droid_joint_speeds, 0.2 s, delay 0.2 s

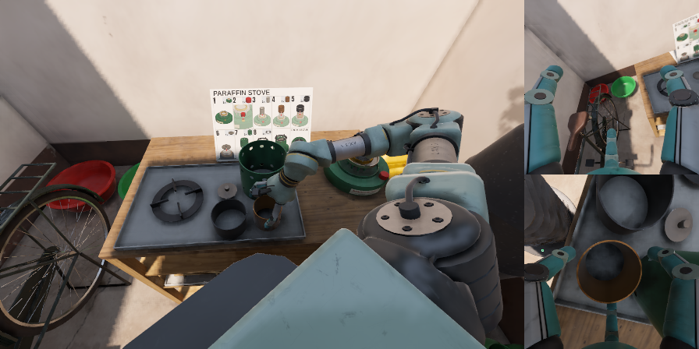R joints 51 75 -79 131 -136 67 -99, 361 -293 936, 22 26 -94, 76 -65 0, 112, tips 0 -65 147, 56 33 147, -55 32 146. L joints 80 81 -38 129 -116 71 -76, 474 311 1393, 86 -38 -35, -39 -92 5, 142, tips 0 82 147, 71 -41 147, -71 -41 147. Torso joints 482. Base. Head -38 49. Camera 86 -48 1515, 52 -41 -75, -62 -78 0

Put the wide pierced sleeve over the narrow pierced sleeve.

[-0.02, -0.01, -0.01, -0.02, 0.00, -0.03, 0.00, 0.31, 0.000, 0.013, 0.000, -0.011, -0.005, 0.000, 0.015, -0.009, 0.000, 0.00, 0.00, 0.00, 0.00, 0.00, 0.00, 0.00, 0.00, 0.000, 0.000, 0.000, 0.000, 0.000, 0.000, 0.000, 0.000, 0.000, 0.000, 0.000, 0.000, 0.00, 0.00, 0.00]
